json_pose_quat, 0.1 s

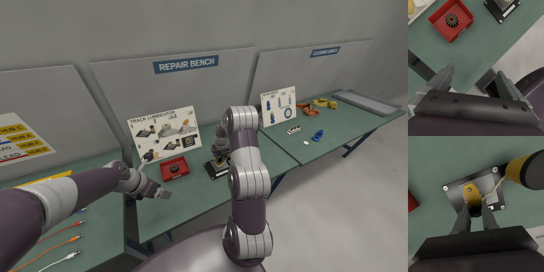R 450 -325 79, 0 0 -100, -13 -99 0, 28. L 327 26 225, 19 -34 -92, -80 -59 6, 94. Base. Camera 18 -34 737, 68 -30 -67, -40 -92 0
{"right": {"position": [0.450, -0.325, 0.079], "rotation": [0.001, -0.998, 0.066, 0.000], "gripper": 0.028}, "left": {"position": [0.327, 0.026, 0.225], "rotation": [0.115, 0.878, -0.435, 0.165], "gripper": 0.094}, "base": [0.000, 0.000, 0.000]}

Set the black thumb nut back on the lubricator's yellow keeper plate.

{"right": {"position": [0.450, -0.326, 0.079], "rotation": [0.001, -0.999, -0.034, 0.001], "gripper": 0.043}}
